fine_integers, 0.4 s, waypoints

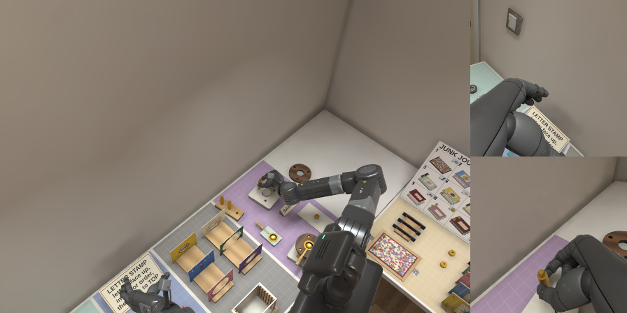R 424 -516 873, 67 12 -73, 16 -99 -1, 3, tips 15 34 124, 16 58 126, 6 45 63, -10 42 56, -22 42 51. L 469 159 1199, 46 -69 -55, -79 -60 9, 96, tips 15 12 123, 21 -106 124, 4 -106 125, -13 -107 122, -28 -104 102. Base. Camera 40 435 2336, 30 -55 -78, -87 -49 1
42415,-51597,87313,-28488,-2236,-11215,310,1521,3351,12391,1605,5811,12551,646,4511,6263,-1010,4230,5620,-2178,4160,5110,46945,15866,119922,21791,-10145,11027,9600,1505,1195,12310,2112,-10564,12424,397,-10617,12530,-1256,-10691,12154,-2815,-10436,10223,0,0,0

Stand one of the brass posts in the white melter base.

42524,-51497,87163,-28617,-2159,-11185,1,1608,4593,12039,1770,4645,12160,642,4509,6246,-1015,4265,5588,-2110,4093,5155,46929,15884,119933,21783,-10136,11027,9600,1503,1195,12310,2112,-10562,12425,397,-10616,12531,-1257,-10692,12153,-2816,-10435,10224,-4,-2,1
